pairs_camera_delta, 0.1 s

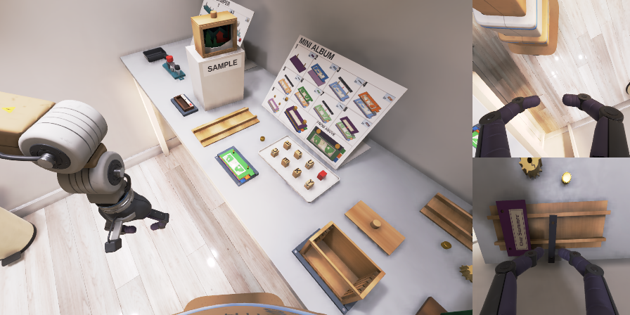R 684 153 550, -1 64 77, -50 -67 55, 22, tips 0 -20 147, 0 19 147. L -217 171 516, 1 63 77, -99 11 -8, 32, tips 0 24 130, 0 -24 131. Base. Camera 604, 0 -63 -77

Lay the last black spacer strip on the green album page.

R: position x=-1 y=+6 z=+11 rotation rx=+0.5 ry=+0.2 rz=-0.3 grip=-1 thumb thumb_x=+0 thumb_y=-1 thumb_z=+0 index index_x=+0 index_y=+0 index_z=+0 | L: position x=+0 y=+0 z=+0 rotation rx=+0.0 ry=+0.1 rz=-0.1 grip=+1 thumb thumb_x=+0 thumb_y=+0 thumb_z=+0 index index_x=+0 index_y=+0 index_z=-1 | base forward=+0 left=+0 turn_left=+0.0
